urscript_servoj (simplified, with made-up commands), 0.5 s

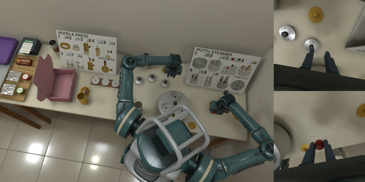R joints 107 40 -111 106 -80 77 -142, 444 -162 140, 0 0 -100, 40 -92 -1, 24. L joints 99 36 -111 85 -81 75 -108, 524 197 102, 0 -1 -100, 44 -90 0, 30. Torso joints 393. Base. Camera -135 27 1395, 31 22 -93, 57 -82 0
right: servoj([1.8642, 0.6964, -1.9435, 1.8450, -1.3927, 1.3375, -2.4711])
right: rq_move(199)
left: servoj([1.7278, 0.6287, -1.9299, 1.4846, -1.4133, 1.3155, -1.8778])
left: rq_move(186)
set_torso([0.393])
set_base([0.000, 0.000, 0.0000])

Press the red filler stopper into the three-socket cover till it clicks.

right: servoj([1.8797, 0.6378, -1.9142, 1.9251, -1.3818, 1.3405, -2.3336])
right: rq_move(254)
left: servoj([1.7067, 0.6291, -1.9179, 1.3523, -1.3971, 1.3328, -2.0079])
